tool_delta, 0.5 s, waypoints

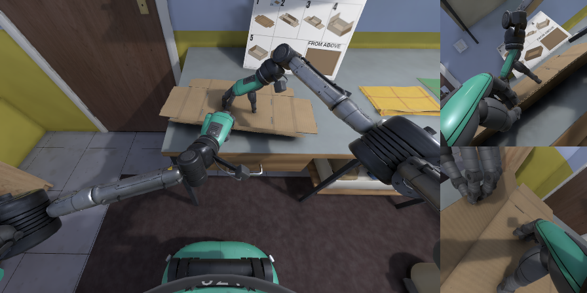R 74 423 459, -3 100 0, -99 -3 10, 94, tips 11 -8 124, 21 101 126, 4 101 125, -13 103 121, -28 100 105. L 28 393 339, 22 78 58, -28 62 -73, 1, tips 16 -42 122, 21 -58 124, 4 -58 124, -13 -56 122, -28 -58 109. Base. Head 0 44. Camera 1219, 0 82 57, 100 0 0

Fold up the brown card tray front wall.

R489498491500500506501t504499500i500501500m500500500r500500500l500502499 L504498499500500500501t500501499i500500500m500498500r500499500l500499500 B500500500
